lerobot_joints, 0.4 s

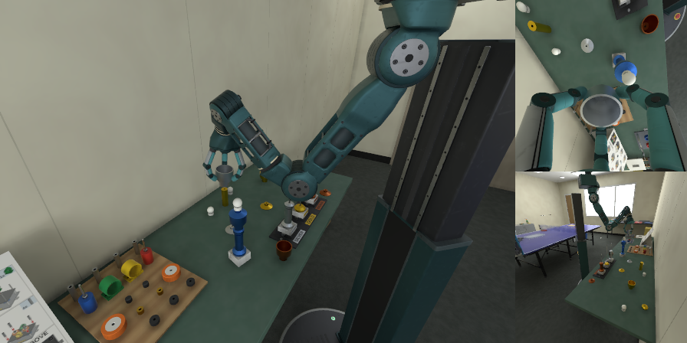R joints 24 23 118 -43 -114 -134, 419 -227 329, 7 -5 -100, 10 99 -5, 50, tips 0 -33 152, 29 17 152, -30 17 152. Torso joints 839. Base. Camera 463 454 697, -19 -86 -47, -98 21 1
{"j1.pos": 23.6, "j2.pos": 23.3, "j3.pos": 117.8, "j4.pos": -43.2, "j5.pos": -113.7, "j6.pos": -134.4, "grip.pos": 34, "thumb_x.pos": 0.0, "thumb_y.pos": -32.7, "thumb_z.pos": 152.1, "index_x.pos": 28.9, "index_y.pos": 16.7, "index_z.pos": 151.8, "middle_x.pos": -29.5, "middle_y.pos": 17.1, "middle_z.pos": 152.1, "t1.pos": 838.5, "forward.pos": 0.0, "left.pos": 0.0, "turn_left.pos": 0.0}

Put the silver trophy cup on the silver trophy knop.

{"j1.pos": 36.1, "j2.pos": 14.2, "j3.pos": 132.6, "j4.pos": -37.6, "j5.pos": -113.5, "j6.pos": -145.9, "grip.pos": 24, "thumb_x.pos": 0.0, "thumb_y.pos": -20.9, "thumb_z.pos": 148.4, "index_x.pos": 13.3, "index_y.pos": 8.5, "index_z.pos": 146.3, "middle_x.pos": -13.2, "middle_y.pos": 8.0, "middle_z.pos": 146.2, "t1.pos": 838.6, "forward.pos": 0.0, "left.pos": 0.0, "turn_left.pos": 0.0}
